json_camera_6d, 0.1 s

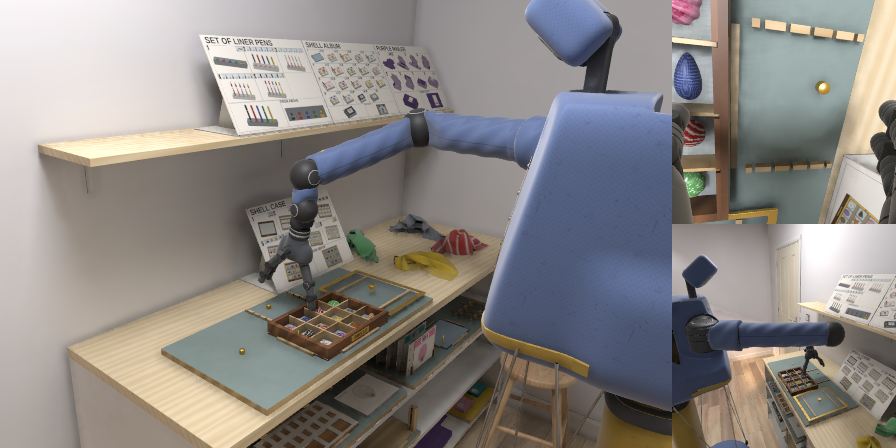R -143 193 1612, -21 89 40, -79 -40 46, 152, tips 0 -92 177, 15 90 178, -15 90 178. Base. Camera 772, 3 -95 -30
{"arm": {"position": [-0.143, 0.193, 1.612], "rotation": [-0.574, 0.222, -0.788, -0.792, -0.397, 0.465], "gripper": 0.152, "thumb": [0.000, -0.092, 0.177], "index": [0.015, 0.090, 0.178], "middle": [-0.015, 0.090, 0.178]}, "base": [0.000, 0.000, 0.000]}

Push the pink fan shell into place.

{"arm": {"position": [-0.151, 0.195, 1.595], "rotation": [-0.528, 0.236, -0.816, -0.821, -0.386, 0.420], "gripper": 0.152, "thumb": [0.000, -0.092, 0.177], "index": [0.015, 0.090, 0.178], "middle": [-0.015, 0.090, 0.178]}, "base": [0.000, 0.000, 0.000]}
